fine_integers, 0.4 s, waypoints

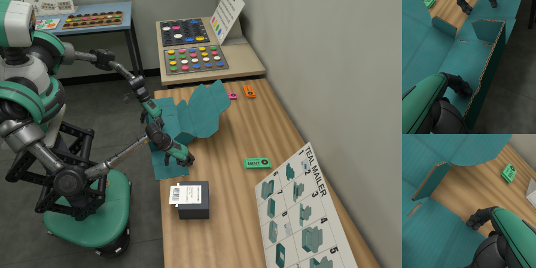R 569 -242 822, -17 0 -99, 99 1 -17, 76, tips 15 1 124, 24 92 125, 6 93 125, -10 40 66, -21 39 59. L 460 18 827, -25 6 -97, -79 56 24, 71, tips 15 -2 125, 24 -88 125, 6 -88 124, -10 -41 64, -21 -39 59. Base. Camera 576 -975 1706, 10 71 -70, 99 -16 -3
56926,-24158,82238,-21180,-21494,1848,7624,1471,131,12409,2364,9205,12496,625,9304,12490,-981,4034,6579,-2135,3926,5939,45966,1780,82665,13696,-25954,-2565,7103,1523,-188,12481,2377,-8817,12537,633,-8766,12404,-978,-4058,6442,-2099,-3889,5862,0,0,0

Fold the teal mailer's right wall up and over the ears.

56286,-24444,81905,-21423,-21174,1946,7435,1488,203,12374,2379,9180,12507,625,9005,12590,-984,4035,6579,-2093,3910,5902,45904,2028,82038,13400,-26026,-2903,7205,1480,-331,12447,2376,-8866,12538,602,-9076,12521,-983,-4066,6438,-2064,-3882,5867,-2,-6,-3
